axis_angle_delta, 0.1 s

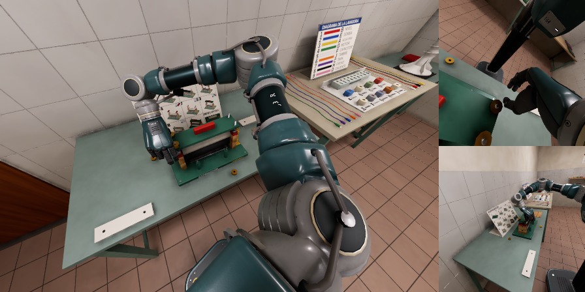R 437 -134 192, 0 -1 -100, -95 32 0, 25, tips 19 30 123, 23 70 126, 6 70 125, -10 40 66, -21 39 60. Base. Head -43 52. Camera 108 -54 610, 45 -42 -78, -68 -73 0

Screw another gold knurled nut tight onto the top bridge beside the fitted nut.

position: 2.4 -0.7 -0.1; rotation: 0.96 0.25 0.13 0.2; gripper: 3.0; thumb: -0.5 -0.6 0.1; middle: 0.0 -0.1 0.0; ring: 0.0 0.0 -0.1; little: 0.0 0.0 0.0
